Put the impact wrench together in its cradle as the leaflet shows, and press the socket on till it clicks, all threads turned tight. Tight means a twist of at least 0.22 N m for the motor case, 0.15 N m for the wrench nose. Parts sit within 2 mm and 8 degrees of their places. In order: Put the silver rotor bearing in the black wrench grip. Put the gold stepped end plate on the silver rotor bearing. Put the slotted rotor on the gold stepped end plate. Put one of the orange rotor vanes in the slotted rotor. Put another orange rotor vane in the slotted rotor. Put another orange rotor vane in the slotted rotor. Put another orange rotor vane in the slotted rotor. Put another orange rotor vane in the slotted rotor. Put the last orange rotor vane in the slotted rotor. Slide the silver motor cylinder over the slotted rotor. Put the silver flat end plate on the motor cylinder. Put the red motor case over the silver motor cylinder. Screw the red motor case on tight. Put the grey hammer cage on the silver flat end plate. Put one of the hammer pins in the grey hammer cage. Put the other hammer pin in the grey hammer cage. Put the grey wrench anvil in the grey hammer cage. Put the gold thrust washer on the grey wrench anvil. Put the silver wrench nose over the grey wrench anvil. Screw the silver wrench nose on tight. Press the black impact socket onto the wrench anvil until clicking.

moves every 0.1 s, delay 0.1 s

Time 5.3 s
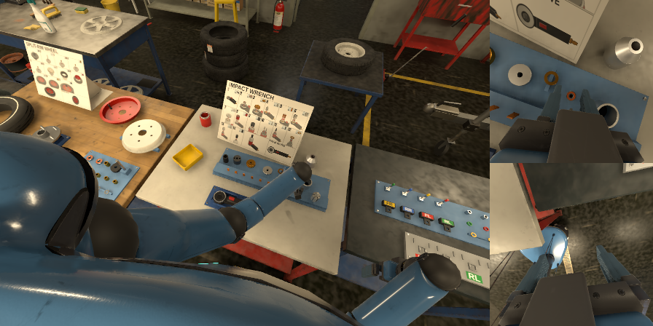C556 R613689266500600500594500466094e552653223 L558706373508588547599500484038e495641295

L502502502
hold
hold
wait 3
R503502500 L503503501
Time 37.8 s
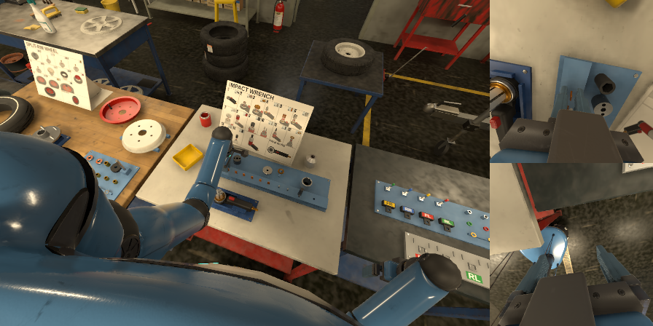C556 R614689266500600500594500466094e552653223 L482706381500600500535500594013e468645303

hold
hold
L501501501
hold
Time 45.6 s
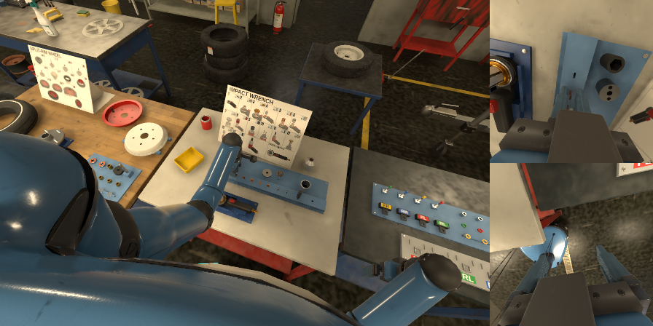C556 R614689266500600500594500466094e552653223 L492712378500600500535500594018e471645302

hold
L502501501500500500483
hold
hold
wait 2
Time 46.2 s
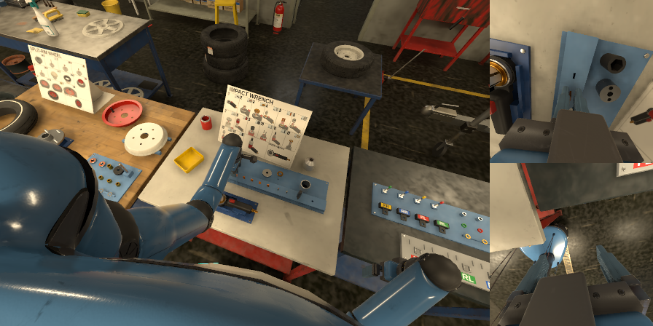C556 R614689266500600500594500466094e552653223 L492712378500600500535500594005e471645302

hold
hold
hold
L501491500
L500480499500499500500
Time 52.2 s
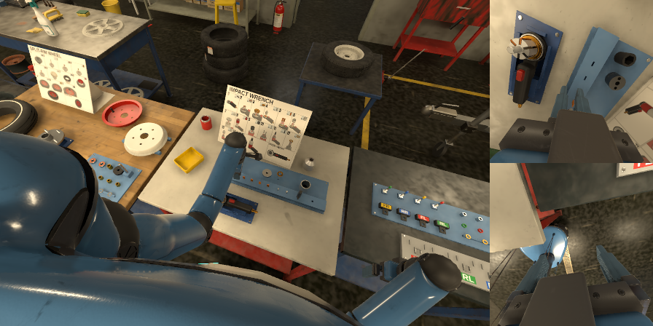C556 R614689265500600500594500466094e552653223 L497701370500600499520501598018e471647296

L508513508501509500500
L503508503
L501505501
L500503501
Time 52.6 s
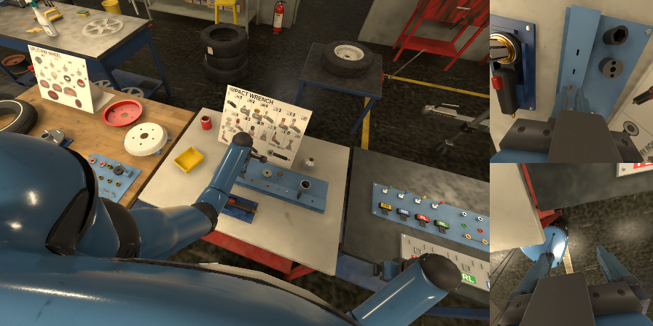C556 R614689266500600500594500466094e552653223 L502706374500600500536500593018e474645300

L500503501
hold
hold
hold
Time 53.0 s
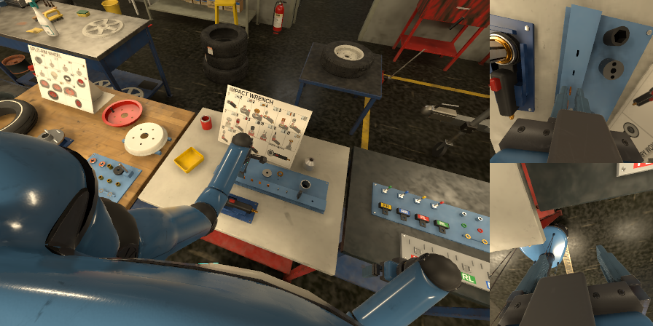C556 R614689266500600500594500466094e552653223 L501707374500600500535500594018e474645300

L502511500500499500500
L502519500
L501514501
L501505501
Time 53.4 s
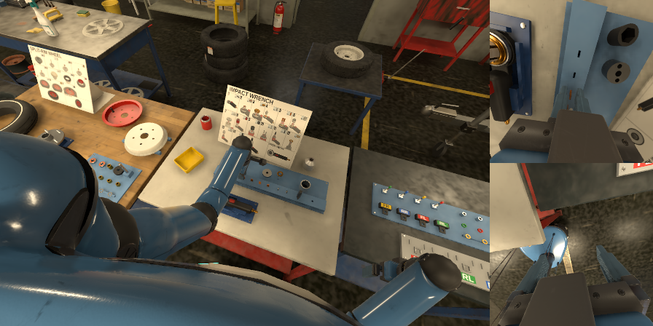C556 R614689266500600500594500466094e552653223 L501712374500600500535500594018e474645301

hold
L502501500500500500483
hold
L501501501
hold
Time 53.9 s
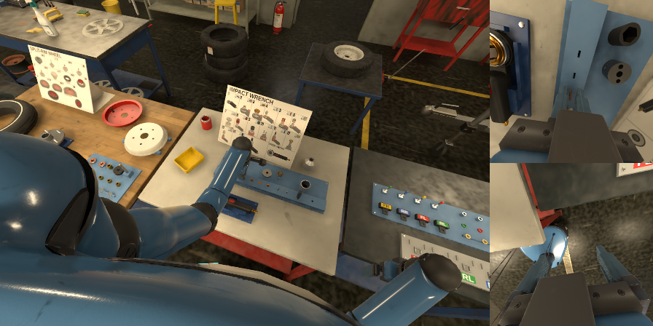C556 R614689266500600500594500466094e552653223 L501712374500600500535500594015e474645301

hold
hold
hold
hold
L502492501
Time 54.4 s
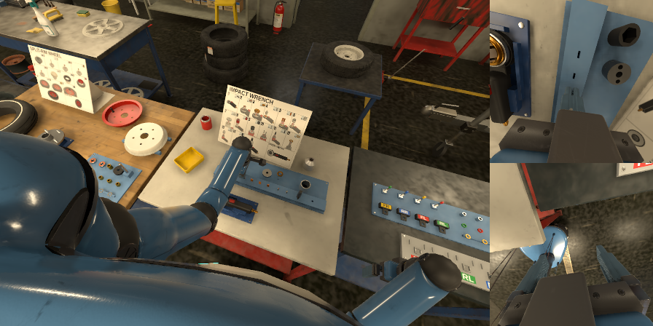C556 R614689266500600500594500466094e552653223 L501712374500600500535500594002e474645301

L501482500
L496480496499505500500
L490483492499512500500
L483485486500521500500
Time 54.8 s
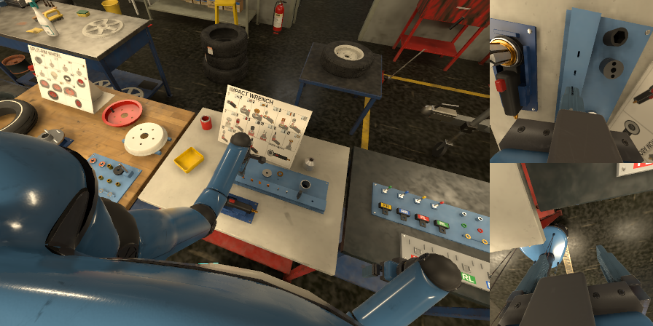C556 R614689266500600500594500466094e552653223 L499704372500600500543500590002e472646298

L476486480500529501500
L469487474500537501500
L466488470499542500500
L469489472499539501500
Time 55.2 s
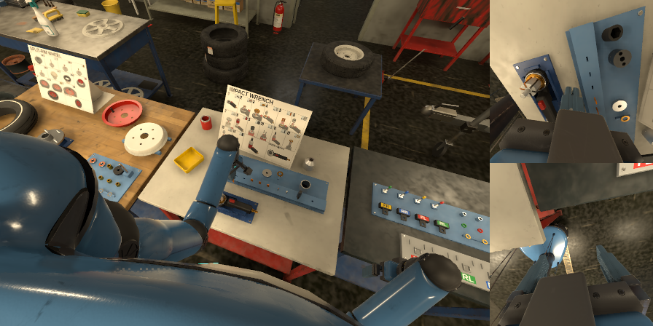C556 R614689266500600500594500466094e552653223 L488698363501600501578499562002e467650289

L474491476500533501500
L481493483499524501500
L489495489499516501500
L496499495500508501500
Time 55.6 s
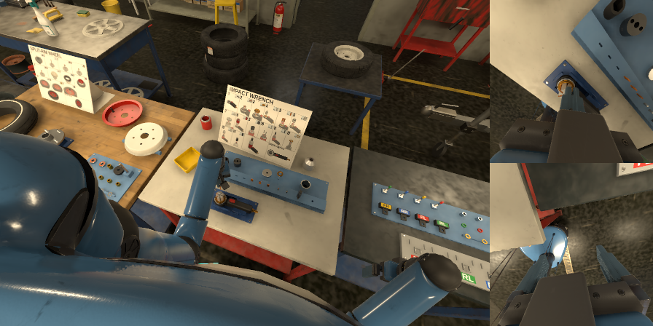C556 R614689266500600500594500466094e553653223 L477693354500600500597500523002e463652278

L500504499500503500500
L501505501
L501504502
hold
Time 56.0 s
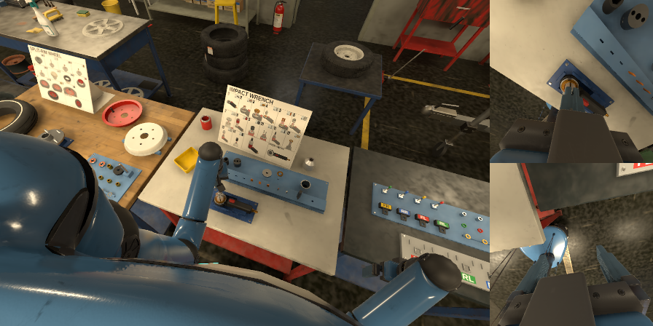C556 R614689266500600500594500466094e552653223 L476694352500600500598500517002e462653276

hold
hold
L502501499
L502502497
L502503496
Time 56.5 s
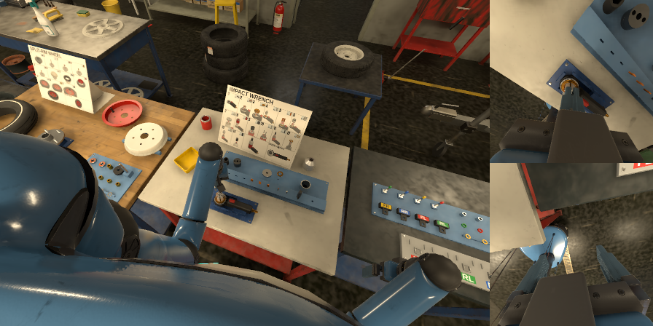C556 R614689266500600500594500466094e552653223 L476695352500600500598500518002e462653276

L502504498
L502504500
L502505501
L501505501
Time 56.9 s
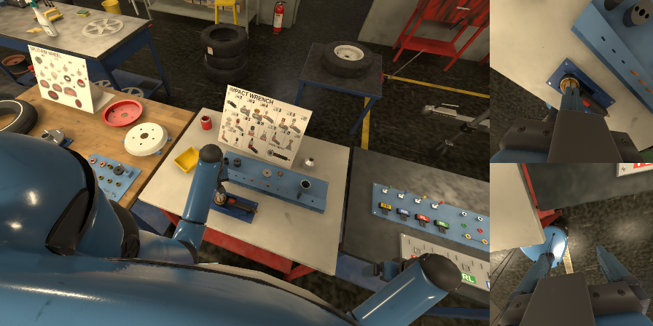C556 R614689266500600500594500466094e552653223 L476696351500600500598500518002e462653275

hold
hold
L502507500
L502514500
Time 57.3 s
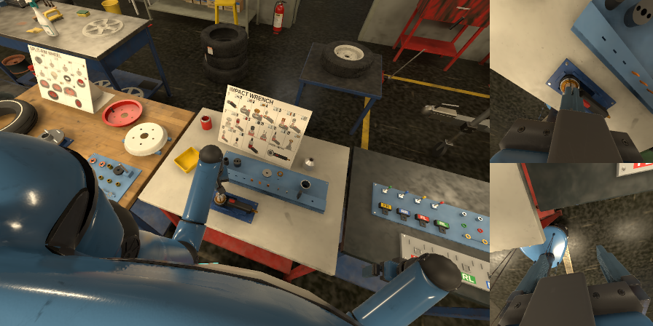C556 R614689266500600500594500466094e552653223 L476697351500600500598500518002e462653275

L501514501
L501510501500500500510
L501506501500500500507
hold
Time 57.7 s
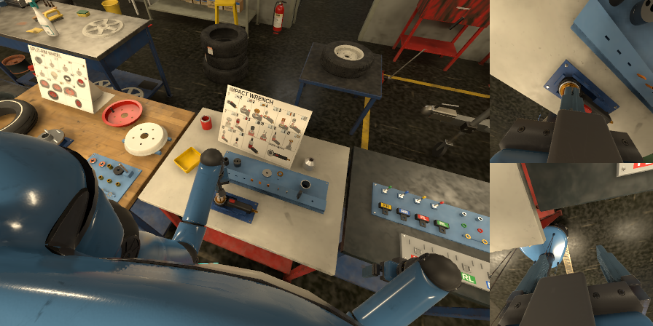C556 R614689266500600500594500466094e552653223 L476702351500600500598500518002e461653274

hold
L502500500
hold
hold
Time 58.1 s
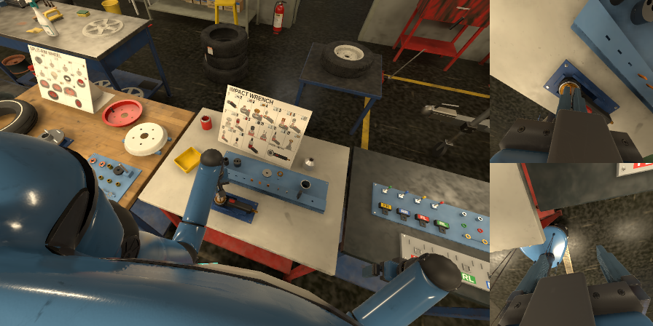C556 R614689266500600500594500466094e552653223 L476702351500600500598500518008e461653274

hold
L501490501
L502479501500501501510
L505480503500506500500
L509487504500512500500
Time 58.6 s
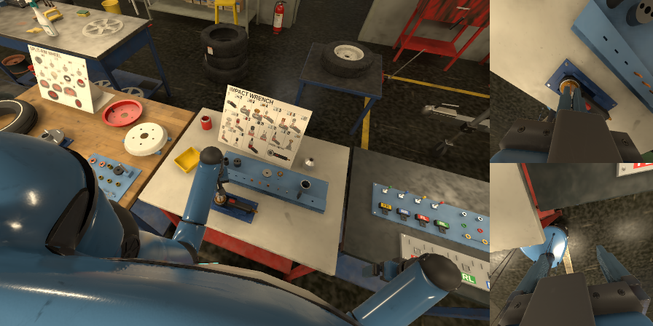C556 R614689266500600500594500466094e552653223 L477696351500600500599500516008e462653275

L515494507500521500500
L521500510499529500500
L526504512499537501500
L529506514500543500500
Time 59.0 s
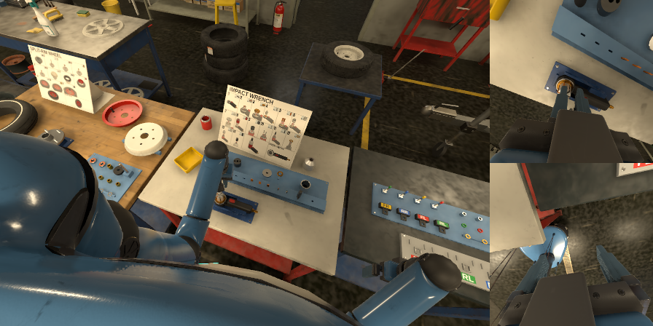C556 R614689266500600500594500466094e552653223 L482694354500600500599500486018e463652279

L530509514500545500500
L530510514500545500500
L530510514500545500500
L530511514500546499500
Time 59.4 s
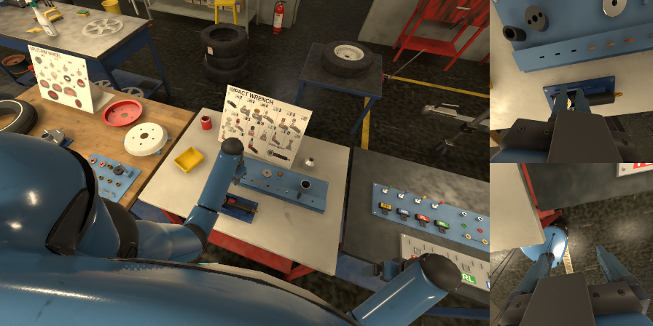C556 R614689266500600500594500466094e552653223 L495697360499600500569500427018e468650287

L530511514500546499500
L529511513500544500500
L526511512500539500500
L522510510500533499500
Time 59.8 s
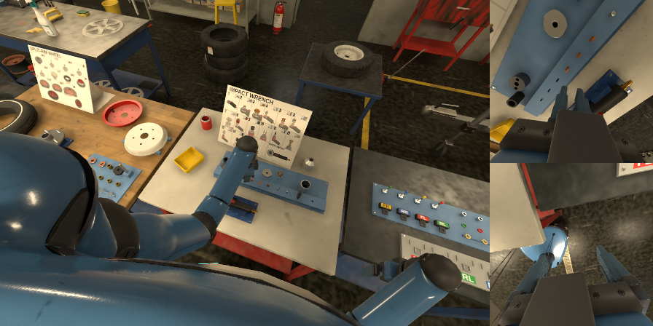C556 R614689266500600500594500466094e552653223 L507702366500600499506499400018e474647295

L517508508501525499500
L512507505501516500500
L506507502500508500500
L503506502
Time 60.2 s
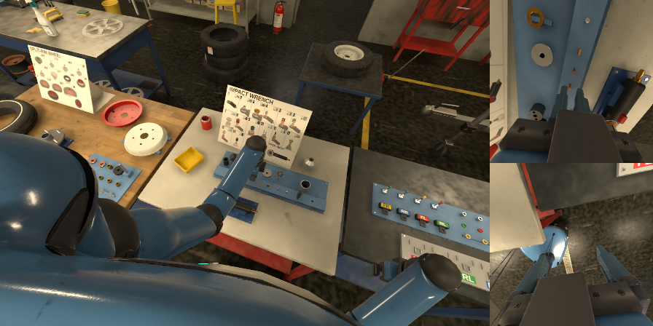C556 R614689266500600500594500466094e552653223 L514705369500600500467500406018e478645299

L501505501
L501504501
hold
hold
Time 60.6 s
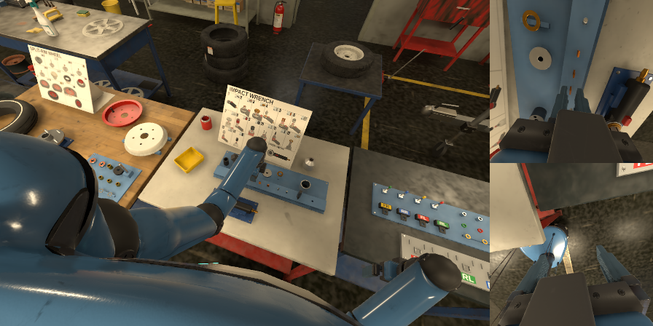C556 R614689266500600500594500466094e552653223 L515707369500600500465500406018e478645300

L502501500
hold
hold
hold
L501511501
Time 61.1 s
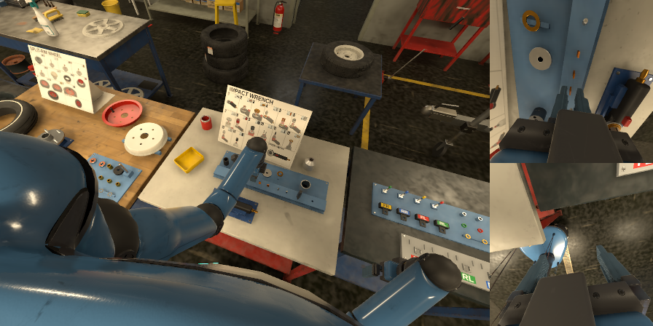C556 R614689266500600500594500466094e552653223 L515707369500600500465500406018e478645300

L501519500
L501514500
hold
L502502501
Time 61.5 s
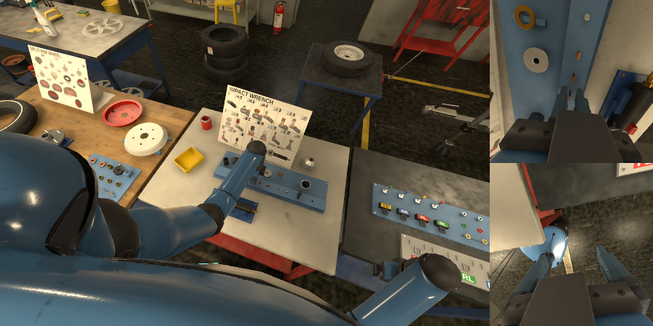C556 R614689266500600500594500466094e552653223 L515712369500600500465500406018e479644300

L502502500500499500483
hold
L501501501
hold
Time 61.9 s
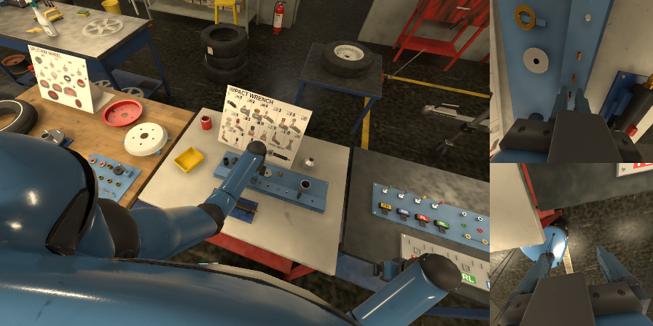C556 R614689266500600500594500466094e552653223 L515712369500600500466500406018e479644300

hold
hold
hold
hold
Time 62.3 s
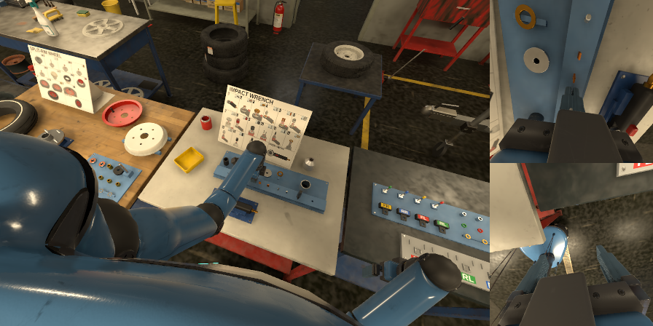C556 R614689266500600500594500466094e552653223 L515712369500600500466500406002e479644300

L501491500
L500482500
L495481495
L489483490
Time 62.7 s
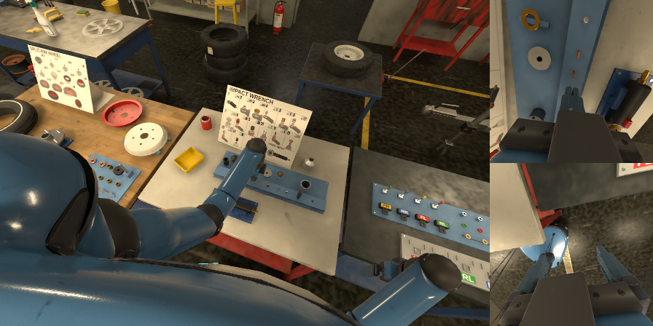C556 R614689265500600500594500466094e552653223 L514707368500600500466500406002e478645299

L480485483
L471486476
L462487469
L457488465
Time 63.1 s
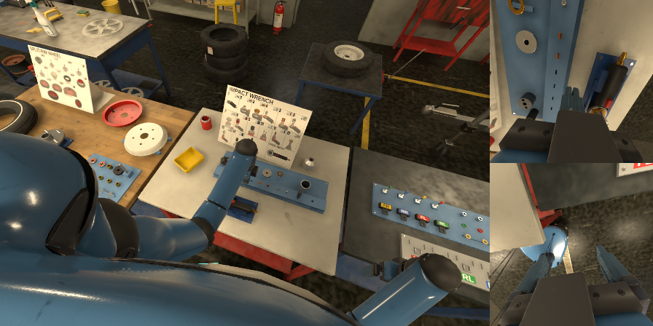C556 R614689265500600500594500466094e552653223 L503699359501600500466500406002e472649290

L460490467
L466491473
L476492481
L485495487
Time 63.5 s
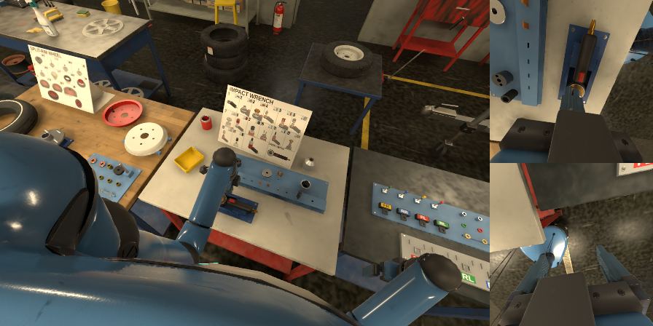C556 R614689266500600500594500466094e553653223 L487694346501600500466501406002e463653274

L493500494
L499504499
L502505501
L502504501
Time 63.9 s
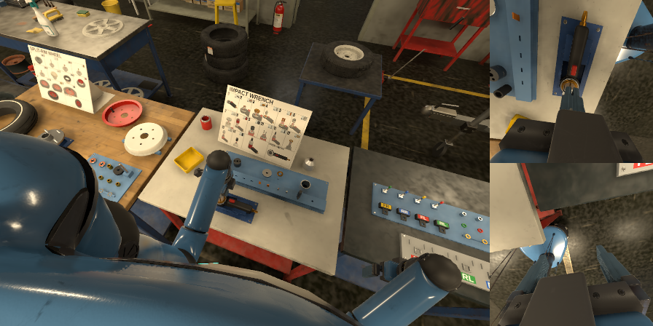C556 R614689266500600500594500466094e552653223 L484694343500600500466500406002e461653270

hold
hold
hold
L500502501
L498503502
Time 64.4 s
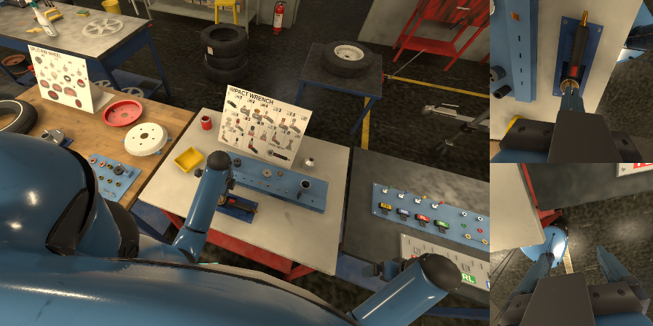C556 R614689266500600500594500466094e552653223 L484694344500600500466500406002e461653270

L498503502
L500504501
L501505501
L502505500
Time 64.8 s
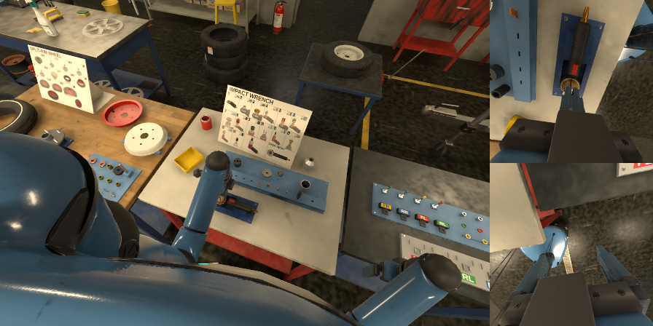C556 R614689266500600500594500466094e552653223 L483696344500600500466500406002e461653270

L502504500
hold
L501501501
hold
hold
